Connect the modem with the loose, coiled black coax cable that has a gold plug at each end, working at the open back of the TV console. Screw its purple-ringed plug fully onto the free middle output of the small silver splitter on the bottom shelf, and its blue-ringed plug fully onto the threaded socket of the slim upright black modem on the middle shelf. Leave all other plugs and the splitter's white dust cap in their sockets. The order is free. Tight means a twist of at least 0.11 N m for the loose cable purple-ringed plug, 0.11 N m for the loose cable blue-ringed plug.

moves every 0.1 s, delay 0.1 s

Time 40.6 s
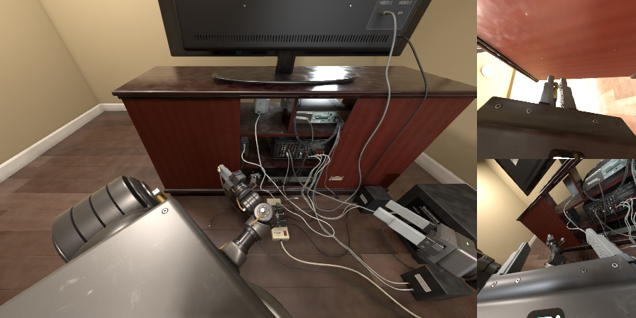C542 R585582301449507586579543544110e617620198 L479628381436480574460591489012e485645283 E545541

R499511500e502514502 L500511500e499517500
R500508500e501509501 L500507500e499510500
hold
hold
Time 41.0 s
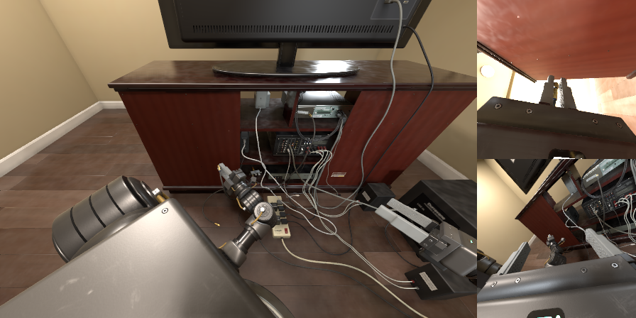C542 R585582302449507585579543544110e619620200 L479628382436480574459591489012e485647284 E545541

hold
hold
hold
hold
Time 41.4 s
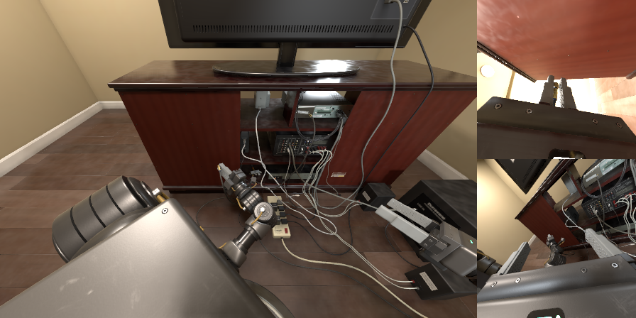C542 R586582302449507585579543544110e619620200 L479627382436480574460591489012e485646284 E545541

hold
hold
hold
hold
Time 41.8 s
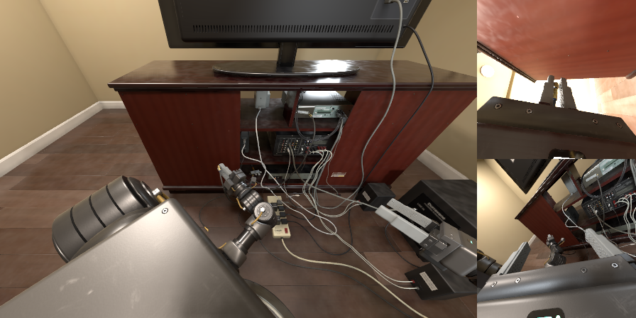C542 R586582302449507585579543544110e619620200 L479628382436480574460591489012e485646284 E545541

hold
hold
hold
hold
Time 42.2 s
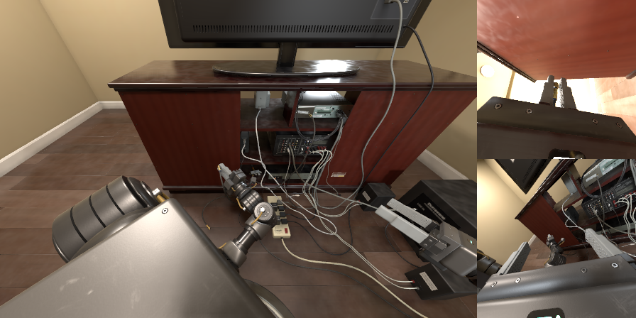C542 R586582302449507585579543544110e619620199 L479628382436480574460591489012e485646284 E545541

hold
hold
hold
hold
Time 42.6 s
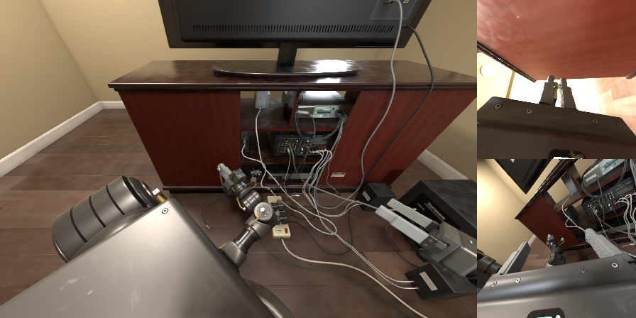C542 R586582302449507585579543544110e619620199 L479628382436480574460591489012e485646284 E545541

hold
hold
hold
hold
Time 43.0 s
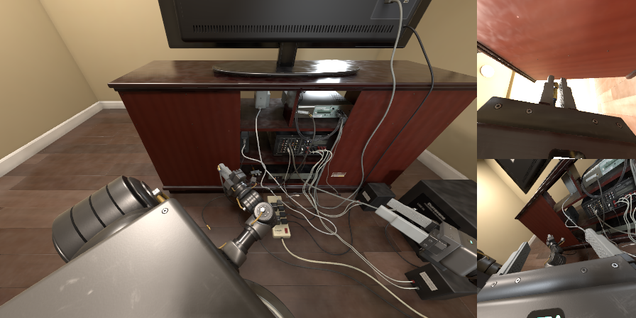C542 R586582302449507585579543544110e619620199 L479628382436480574460591489012e485646284 E545541

hold
hold
L509500508500503503500
L518500516500506505500
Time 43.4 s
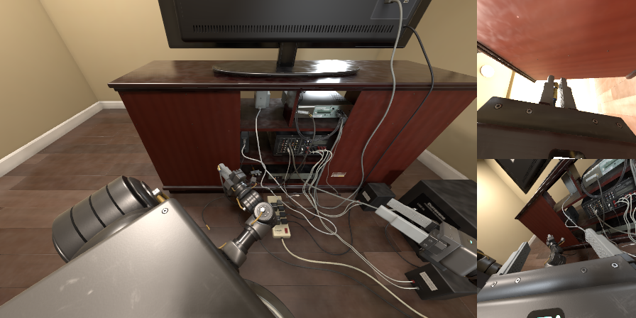C542 R586582302449507585579543544110e619620199 L479628382436480574460591489012e485646284 E545541

L529500524499508507500e507497510
L535500528499510508500e511495510
L539500531499511509500e509495513
L539500532499512510500
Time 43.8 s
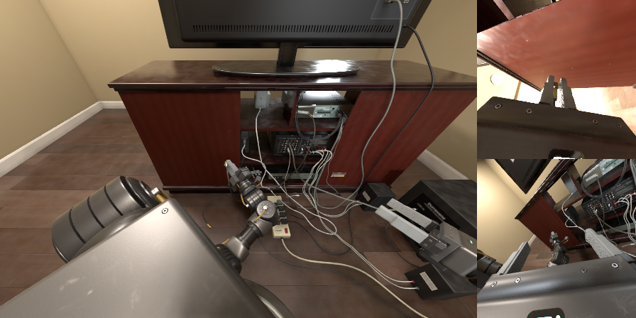C542 R586582302449507585579543544110e619620199 L489628390445476580451587492012e488645288 E545541

L539501532498512510500
L538501531498512510500
L532501526499510508500
L524500519499508506500
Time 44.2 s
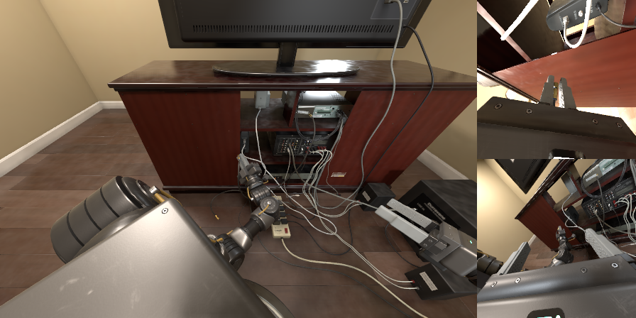C542 R586582302449507585579543544110e619620199 L504628402461471587440580499012e490643296 E545541

L514499511
hold
hold
hold
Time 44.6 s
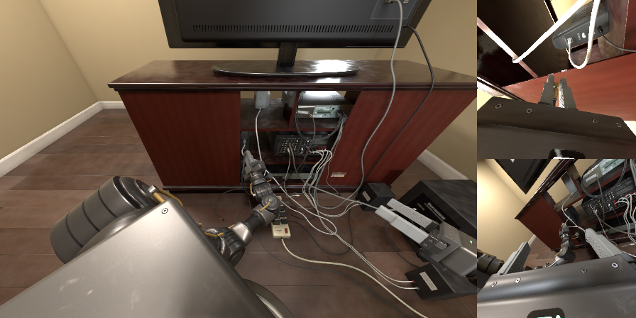C542 R586582302449507585579543544110e619620199 L511628407468470590436576503012e490642300 E545541

hold
hold
L500501500
R500505499e500506500 L500506500e500506500
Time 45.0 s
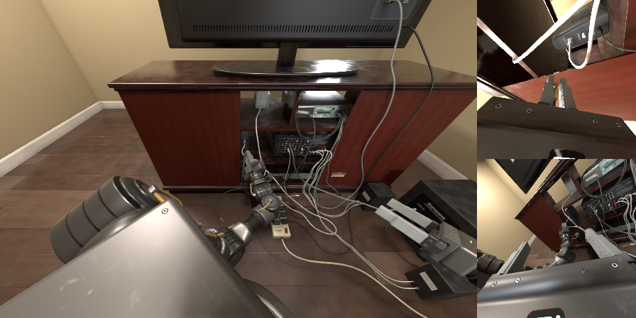C542 R586582302449507585579543544110e619620199 L511628407468470590436577503012e490642300 E545541

R500514499e500514500 L500514500e500514500
R500523500e499522499 L500523500e500522499
R500527500e499525499 L500527500e500524499
R500527500e499526498 L500527500e500524500
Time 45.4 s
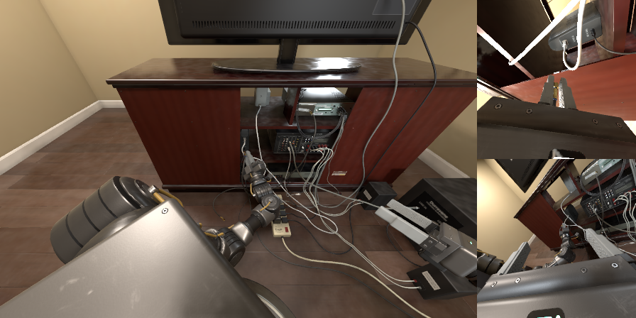C541 R582579302449507586579543543110e615617200 L508625408469470590436576503012e487639301 E545541

R500524500e500524500 L500523500e499524500
R500516500e502518502 L500515500e499521500
hold
hold
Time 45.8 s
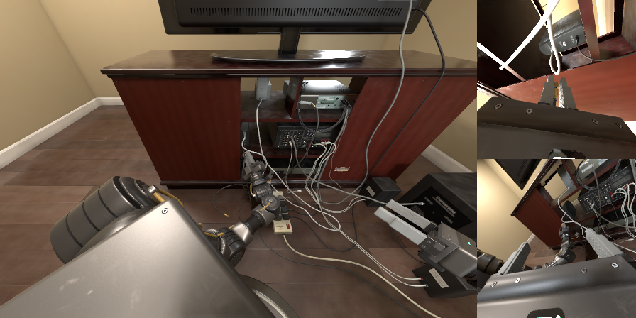C542 R586585301447507585578544545110e621623198 L510631405467470590436576502012e491645297 E545541

hold
hold
hold
L502506502
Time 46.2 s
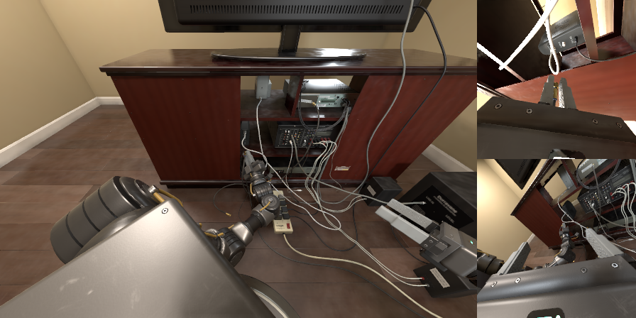C540 R588580300449507585579543544110e621618198 L513626406468470590436577503012e493640298 E545541

L504512505
L506517509
L507518513
L506514519
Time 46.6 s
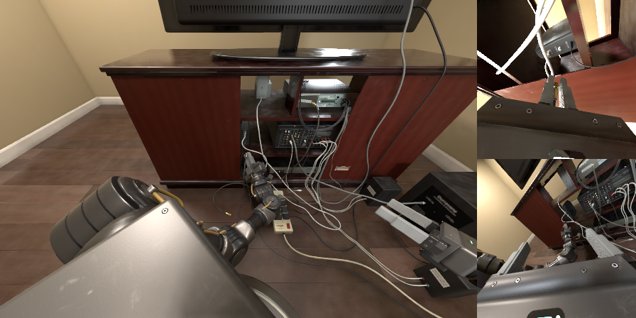C540 R588580300449507585579543544110e621618198 L514630408468470590436576503012e495639299 E545541

L506508524
L504504522500500500500
L503503517
hold
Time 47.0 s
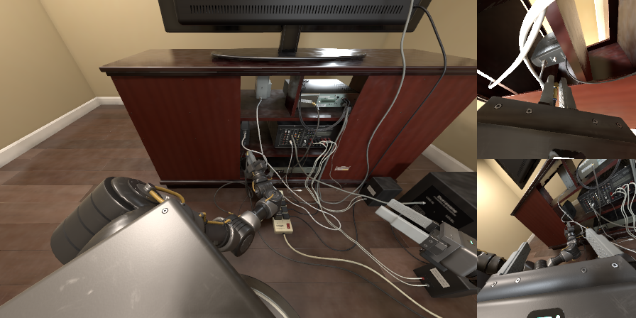C540 R588580300449507585579543544110e621618198 L516634415468470590436576503012e501634307 E545541

L500500504
hold
hold
hold
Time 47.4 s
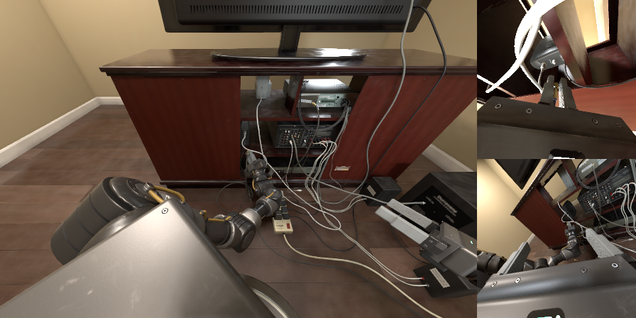C540 R588580300449507585579543544110e621618198 L516634418468470590436576503012e502632309 E545541

hold
L499498502500502496500
L498496504500503491500
L497494506499505486500
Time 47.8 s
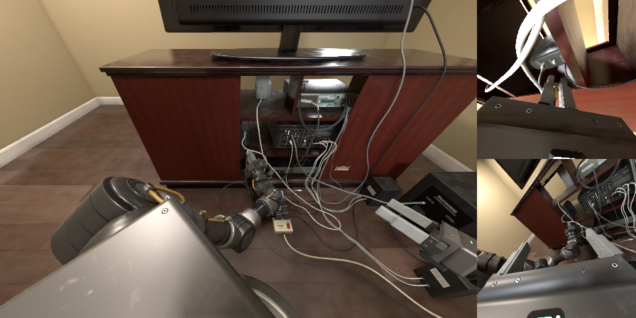C540 R588580300449507585579543544110e621618198 L516634418469471590438578504012e502632309 E545541

L496494507498507483500
L496493508498507481500
L497493510498506480500
L498492512498504480500
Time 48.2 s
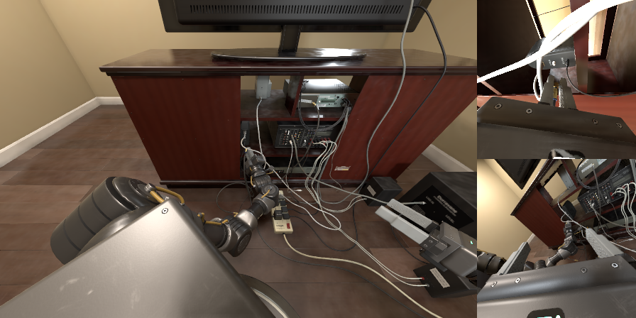C540 R588580300448507585579543544110e621618198 L515631421471480593458591506012e498635307 E545541

L498492514497502480500
L499492516497500480500
L500491517497499479500
L500493517497498480500
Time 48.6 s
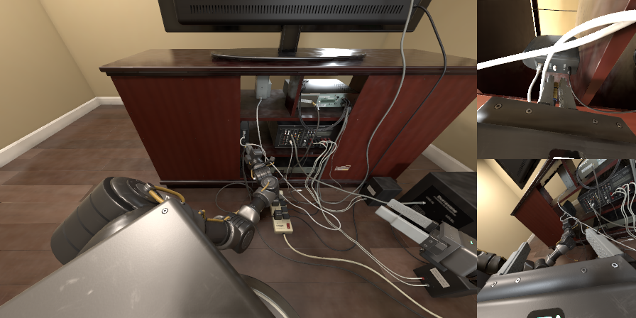C540 R588580300449507585579543544110e621618198 L515629426469492595484599503012e501633308 E545541

L501494516497497480500
L502496515497495481500
L503496514497493482500
L503497512498493485500
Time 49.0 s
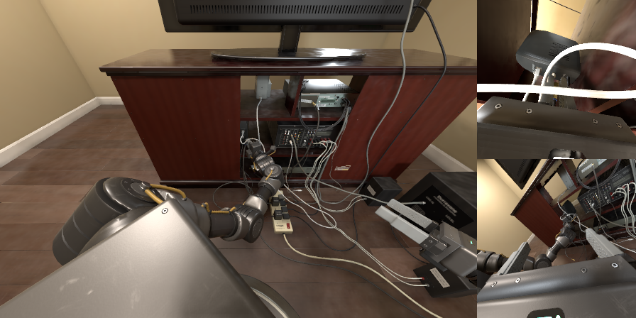C540 R588580300448507585579543544110e621618198 L515627432464504593511599500012e509626313 E545541

L502498509499494489500
L501499505499497494500
hold
L500500500500500499500
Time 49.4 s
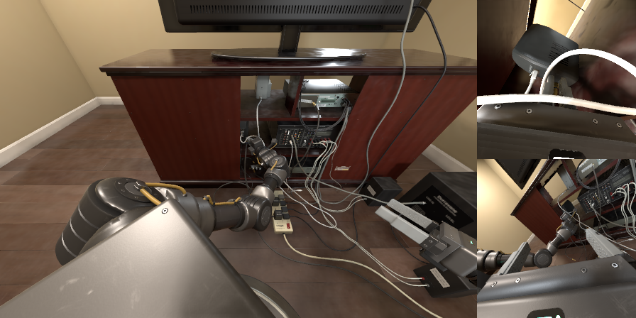C540 R588580300449507585579543544110e621618198 L516626435458511590523597499012e515618319 E545541

hold
hold
hold
hold
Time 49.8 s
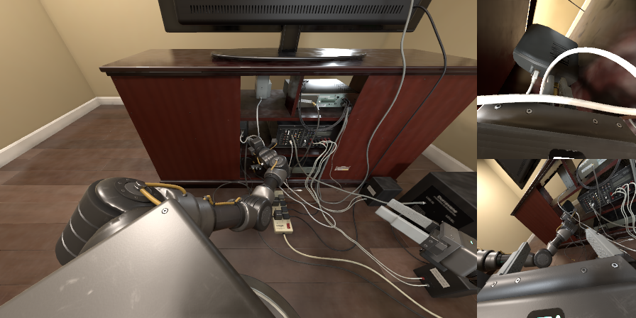C540 R588580300449507585579543544110e621618198 L516626435458511590524597499012e516618318 E545541

hold
hold
hold
hold
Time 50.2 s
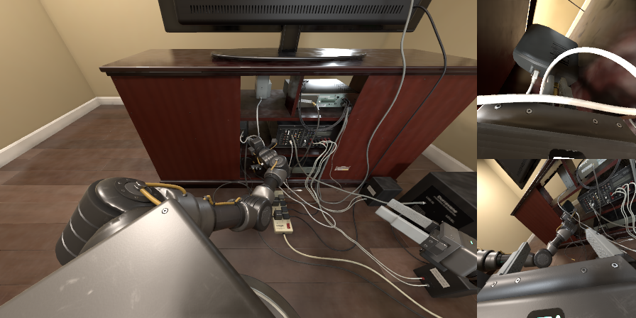C540 R588580300449507585579543544110e621618198 L516626435459511590524597499012e516618318 E545541

hold
hold
hold
L495499502500501500500
L491498502500502500500
